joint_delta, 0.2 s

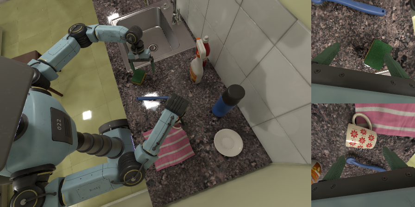R joints 71 5 -45 57 59 -107 -72, 566 -57 1032, -4 18 -98, -93 -36 -3, 92. L joints 78 49 -76 83 -78 85 -83, 502 247 1011, -7 -37 -93, -90 42 -10, 110. Torso joints 330. Camera 504 -265 1744, 0 37 -93, 94 -31 -12

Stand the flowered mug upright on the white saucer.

R529481467436509501328500
